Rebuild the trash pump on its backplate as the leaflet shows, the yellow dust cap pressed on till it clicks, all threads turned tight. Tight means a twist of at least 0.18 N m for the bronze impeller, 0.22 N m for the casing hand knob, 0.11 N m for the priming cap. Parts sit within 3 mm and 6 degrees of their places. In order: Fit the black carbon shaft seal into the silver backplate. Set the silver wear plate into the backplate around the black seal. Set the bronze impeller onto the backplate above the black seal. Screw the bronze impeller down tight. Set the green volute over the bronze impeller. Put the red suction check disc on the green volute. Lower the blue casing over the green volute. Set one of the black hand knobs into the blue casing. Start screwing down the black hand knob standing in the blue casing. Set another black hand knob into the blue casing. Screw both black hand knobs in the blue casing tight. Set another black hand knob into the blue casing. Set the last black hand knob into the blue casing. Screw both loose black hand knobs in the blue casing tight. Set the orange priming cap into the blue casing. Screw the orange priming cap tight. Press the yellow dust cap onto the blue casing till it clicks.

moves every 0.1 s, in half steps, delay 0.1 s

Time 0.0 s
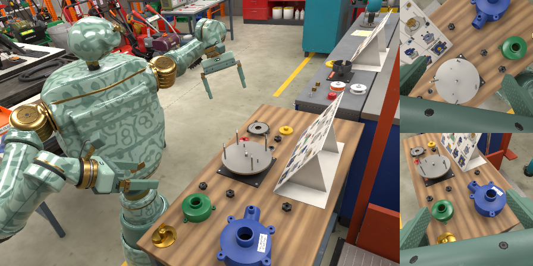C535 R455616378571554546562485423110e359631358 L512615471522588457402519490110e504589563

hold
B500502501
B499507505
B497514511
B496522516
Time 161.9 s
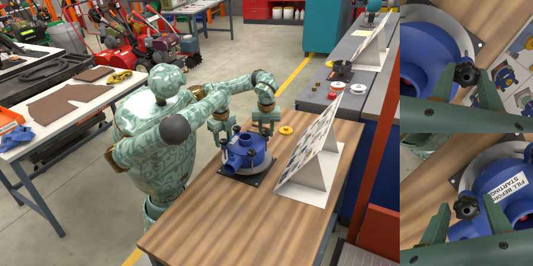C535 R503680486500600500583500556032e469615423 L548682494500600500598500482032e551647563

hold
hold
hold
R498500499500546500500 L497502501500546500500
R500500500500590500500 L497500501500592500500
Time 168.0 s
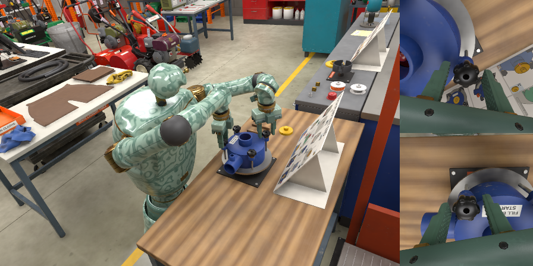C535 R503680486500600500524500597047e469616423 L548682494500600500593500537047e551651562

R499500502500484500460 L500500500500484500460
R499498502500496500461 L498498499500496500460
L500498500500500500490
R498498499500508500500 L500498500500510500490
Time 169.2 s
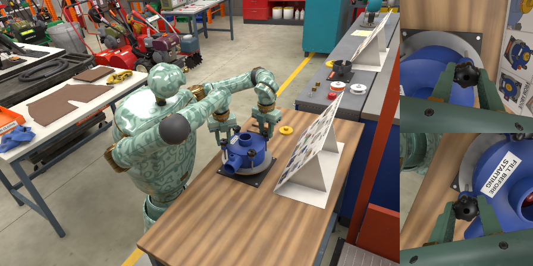C535 R503680487500600500600500498032e469614424 L548682494500600500557500418032e550644565

R500498500497620501500 L499500502500622500500
R500498500497622501500 L499500502500622500500
R500498500497622501500 L499500502498620499500
R500498500497620501500 L500500500498620499500
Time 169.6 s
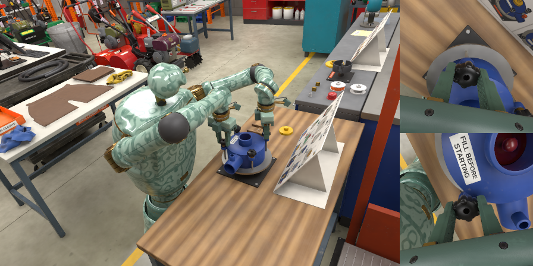C535 R503680486500600501563500422032e468613424 L548682494500600501473500404032e549640566

R498498499497620501500 L500500500500622500500
R498498499497622501500 L500500500498622499500
R498498499499622502500 L500500500498622499500
R498498499499622502500 L500500500500622500500
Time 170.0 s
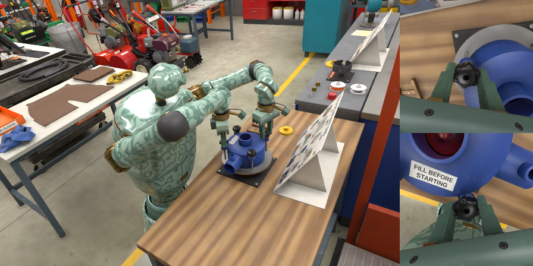C535 R503680486501600501481501402032e467612424 L548682494500600501409501459032e548636566

R498498499499622502500 L500500500499622502500
R498498499499620502500e493486510 L500500500497620501500
R498498499499620502500 L500500500497620501500
R498498499499622502500 L500500500499620502500
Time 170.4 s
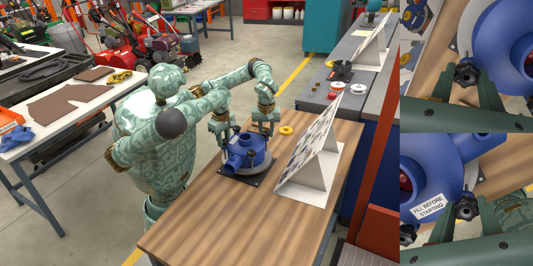C535 R503680486501600500413501451032e466610426 L548682494500600501410500543032e547634567

R498498499499622502500 L500500500499622502500
R498498499499620502500 L500500500497622501500
R498498499499620502500 L500500500499622502500
R498498499499614502500 L498498499499612502500
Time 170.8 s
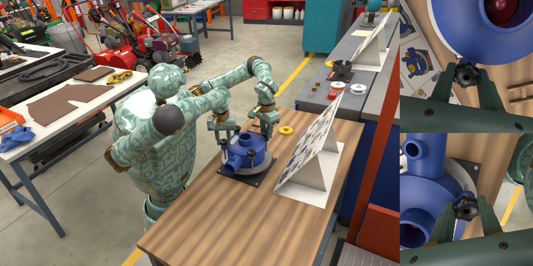C535 R503680486501600500406501535032e465607427 L548682494500600501475500597032e547631567

R498498499499574502500 L498498499499572502500
L498498499499530502500
hold
R498498499501500503500
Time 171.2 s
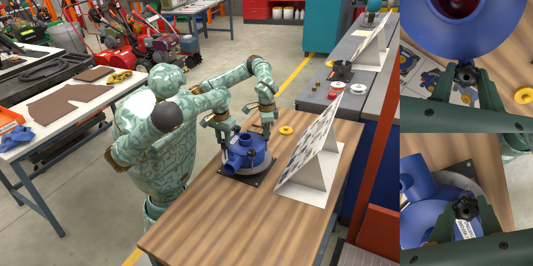C535 R503680486501600500422501563032e464606428 L548682494500600501508499600032e546630567

R498498499501500503515 L500498500499498502515
hold
hold
L498500499500500500500
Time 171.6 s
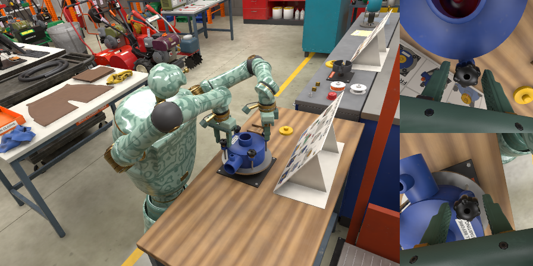C535 R503680486500600500422500563047e464606428 L548682494500600500507500600047e546631567

R499500502500492500500 L497500501500492500500
R499500502500452500500 L497500501500452500500
R499500502500408500500 L499498502500410500500
R500500500500386500500 L499498502500386500500e501504503
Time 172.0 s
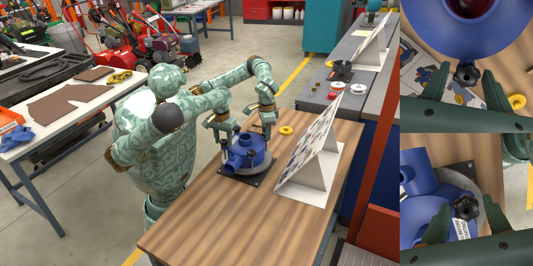C535 R503680486500600500406500535047e465607428 L548682494500600500475500597047e547632567

R500500500500382500500 L499500502500382500500
R500498500502380501500 L497500501500380500500
R500498500502380501500 L497500501502380501500
R500500500501380498500 L498498499502380501500
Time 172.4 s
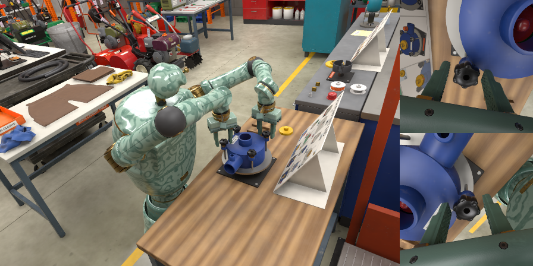C535 R503680486499600500412500452047e467610426 L548682494500600500410500544047e547633567

R497500501501380498500 L498498499500380500500
R497498501500380500500 L497500501500380500500
R499498502500380500500 L499498502500380500500
R501500503502380501500 L500498500500382500500
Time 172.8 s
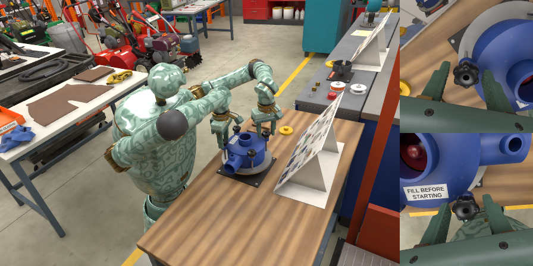C535 R503680486500600500480500402047e468612425 L548682494500600500408500460047e548636566

R499500502502380501500 L498500499500382500500
R497498501500380500500 L497500501500380500500
R498498499500382500500 L497498501502380501500
R497500501500382500500 L498498499502380501500
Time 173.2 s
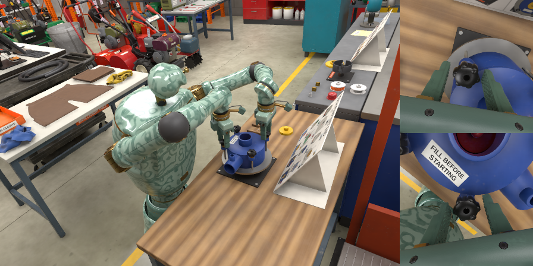C535 R503680486500600500561500421047e468613424 L548682494500600500470500405047e549639566

R500500500502380501500 L498500499500380500500
R500500500502380501500 L500500500500382500500
R499498502502380501500 L500500500502382501500
R497498501500380500500 L498498499502380501500
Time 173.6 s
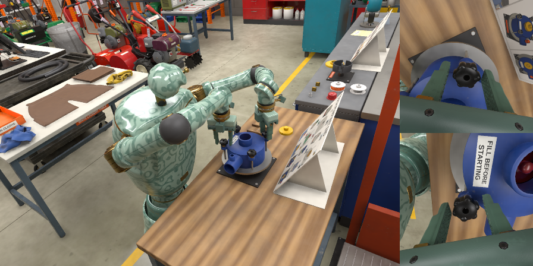C535 R503680486500600500600500495047e469615424 L548682494500600500553500415047e550643565

R497498501500380500500 L498498499500380500500
R497500501502382501500 L500500500500382500500
R498500499502380501500 L500500500500382500500
R499500497500380500500 L500500500502380501500
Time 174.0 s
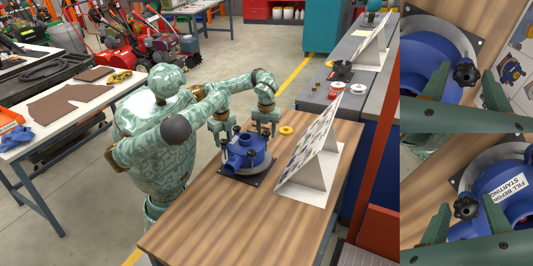C535 R503680487500600500569500572047e469616423 L548682494500600500599500484047e551647564

R498498499500388500500 L500498500502386501500
R497498501500420500500 L499498502500420500500
R499500502500458500460 L499500502500460500460
R500500500500484500460 L497500501500486500460
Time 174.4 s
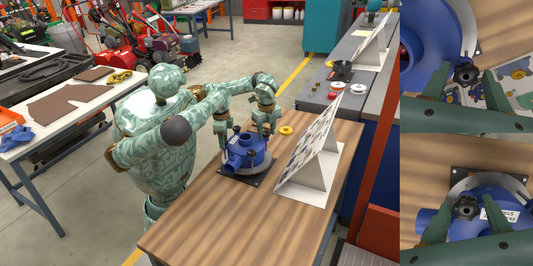C535 R503680486500600500517500598047e470616423 L548682494500600500591500542043e551650563

R500498500500496500460 L498498499500496500460
R500498500500500500490 L500498500500500500490
R500498500500510500490 L500498500500508500490
R500498500500550500490 L500498500500548500490
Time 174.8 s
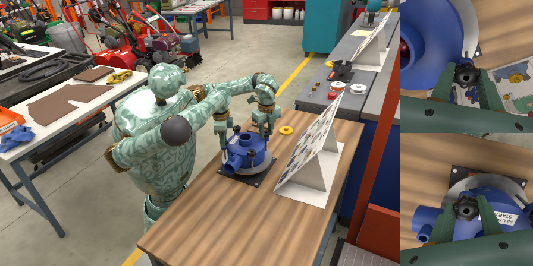C535 R503680486500600500517500598032e470616423 L548682494500600500591500542032e551650562

R500498500500594500500 L498498499498594499500
R500498500500616500500 L498498499498618499500
R500498500500620500500 L498498499498620499500
R500498500498620499500 L498498499498620499500
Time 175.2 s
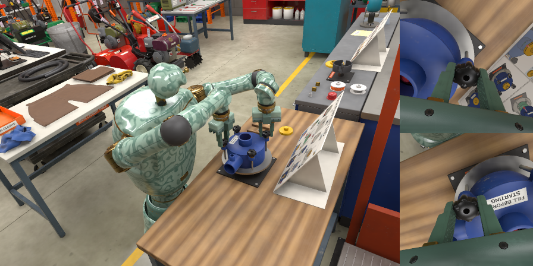C535 R503680486500600500580500560032e469616423 L548682494500600501595500469032e551646564

R500498500498622499500e495488506 L498498499498622499500
R500498500498622499500 L498498499498622499500
R500498500498622499500 L497498501498622499500
R500498500498620499500 L497498501498620499500
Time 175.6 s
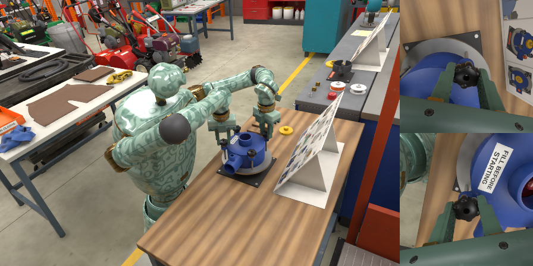C535 R503680487500600501597500478032e469614424 L548682494500600501537501407032e550642565

R500498500497622501500 L497498501497620501500
R500498500497622501500 L497498501497622501500
R498498499497622501500 L497498501497622501500
R498498499497620501500 L497498501499622502500
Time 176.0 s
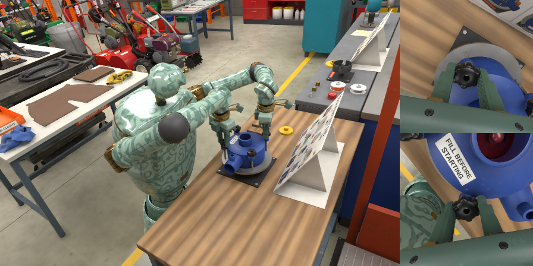C535 R503680486500600501545501411032e468613424 L548682494500600501453501412032e549638566

R498498499497620501500 L497498501499620502500
R498498499497622501500 L497498501499620502500
R498498499497622501500 L499498502499622502500
R498498499499622502500 L499498502499622502500
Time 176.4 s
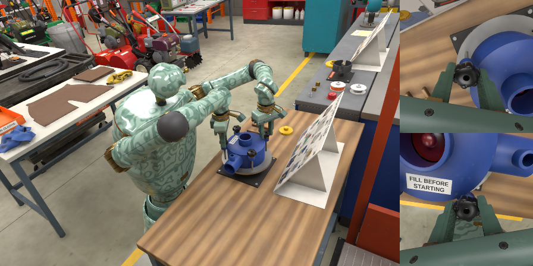C535 R503680486501600501461501408032e467612424 L548682494501600501402501479032e548635566

R498498499499622502500 L499498502499620502500
R498498499498622504500e492484512 L500498500499620502500
R498498499499620502500 L500498500499622502500
R498498499499620502500 L500498500499622502500
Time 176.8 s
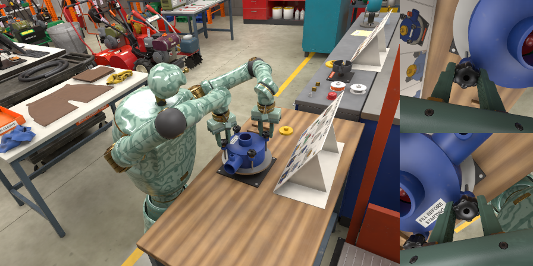C535 R503680486501600500405501470032e466609426 L548682494501600500421500561032e547633567

R497498501499622502500 L500498500500622500500
R497498501499622502500 L500498500500620500500
R497498501499614502500 L500498500500614500500
R497498501501572503500 L500498500500574500500
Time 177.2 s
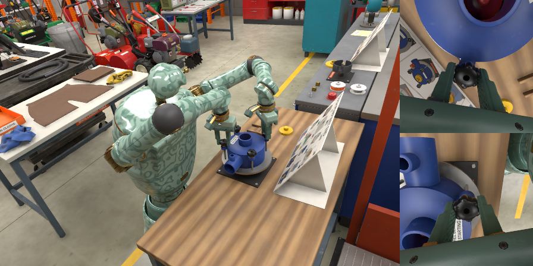C535 R503680486501600500415501553032e464607428 L548682494500600500495500600032e546631567

R498498499501528503500
hold
L500498500500500500500
R498498499501500503500
R500498500501500503515 L500498500500500500515
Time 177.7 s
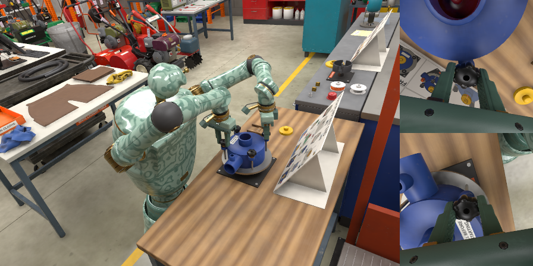C535 R503680486501600500422501563032e464606428 L548682494500600500507500600032e546630567

hold
hold
R497500501
R497500501500492500500 L497498501500492500500
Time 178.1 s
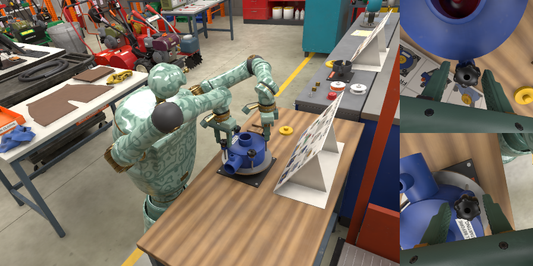C535 R503680486500600500422500563047e464606428 L548682494500600500507500600047e546630567

R497500501500452500500 L497498501500452500500
R498498499500408500500 L497500501500408500500
R500498500500386500500 L499500502502386501500
R500500500500382500500 L499500502500382500500
